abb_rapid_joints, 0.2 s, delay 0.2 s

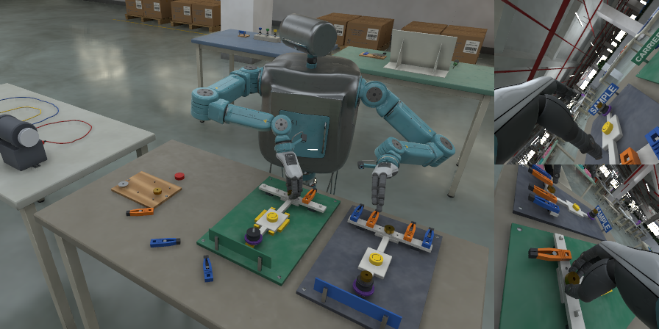R joints 100 20 -98 113 51 -68 71, 473 28 49, 1 0 -100, 85 52 0, 19, tips 14 30 124, 24 64 125, 6 63 125. L joints 27 57 -22 130 1 -51 48, 571 290 131, 70 8 -71, -71 19 -68, 96, tips 15 12 123, 21 -106 124, 4 -106 125. Torso joints 240. Base. Camera 1479 175 748, -82 -25 -51, -30 95 2
T_ROB_R: MoveAbsJ [100.0,19.7,-97.9,113.1,50.8,-67.9,71.3], vmax, fine, tool0;
T_ROB_R: g_MoveTo 18.9;
T_ROB_R: Set_thumb [13.8,29.8,124.0];
T_ROB_R: Set_index [24.1,64.3,125.3];
T_ROB_R: Set_middle [6.4,63.1,125.1];
T_ROB_L: MoveAbsJ [26.6,57.5,-22.1,130.3,0.8,-51.0,48.2], vmax, fine, tool0;
T_ROB_L: g_MoveTo 96.0;
T_ROB_L: Set_thumb [15.2,12.0,123.1];
T_ROB_L: Set_index [21.2,-105.7,124.2];
T_ROB_L: Set_middle [4.1,-106.2,125.3];
Set_torso [240.4];
Set_base [0.0,0.0,0.0];

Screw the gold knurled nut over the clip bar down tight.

T_ROB_R: MoveAbsJ [97.8,2.5,-95.9,101.6,53.4,-103.3,118.0], vmax, fine, tool0;
T_ROB_R: g_MoveTo 4.4;
T_ROB_R: Set_thumb [17.6,43.8,120.0];
T_ROB_R: Set_index [22.7,56.5,123.2];
T_ROB_R: Set_middle [6.1,56.0,122.2];
T_ROB_L: MoveAbsJ [26.6,57.3,-22.2,130.1,0.6,-50.9,48.2], vmax, fine, tool0;
T_ROB_L: Set_index [21.2,-105.6,124.3];
T_ROB_L: Set_middle [4.1,-106.1,125.3];
Set_torso [241.2];
